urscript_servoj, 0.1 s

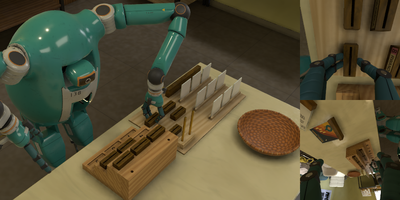R joints 71 119 -56 111 136 -70 -144, 379 -391 1094, 22 42 -88, -89 45 -1, 126, tips 0 -75 146, 12 74 147, -12 74 147. L joints 95 70 -114 126 -109 53 81, 336 239 784, 0 0 -100, 100 -1 0, 29, tips 0 24 146, 12 -22 147, -12 -22 147. Torso joints 466. Base. Camera 1138 -867 2025, -46 62 -64, 77 63 5
servoj([1.2475, 2.0851, -0.9711, 1.9321, 2.3733, -1.2134, -2.5127]) # right
rq_move(0) # right
set_thumb([0.000, -0.075, 0.146]) # right
set_index([0.012, 0.074, 0.147]) # right
set_middle([-0.012, 0.074, 0.147]) # right
servoj([1.6627, 1.2132, -1.9973, 2.2038, -1.9057, 0.9172, 1.4070]) # left
rq_move(197) # left
set_thumb([0.000, 0.024, 0.146]) # left
set_index([0.012, -0.022, 0.147]) # left
set_middle([-0.012, -0.022, 0.147]) # left
set_torso([0.466])
set_base([0.000, 0.000, 0.0000])

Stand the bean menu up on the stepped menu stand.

servoj([1.6626, 1.2134, -1.9973, 2.2038, -1.9071, 0.9171, 1.4081]) # left
rq_move(231) # left
set_thumb([0.000, 0.005, 0.139]) # left
set_index([0.012, -0.010, 0.143]) # left
set_middle([-0.012, -0.010, 0.142]) # left
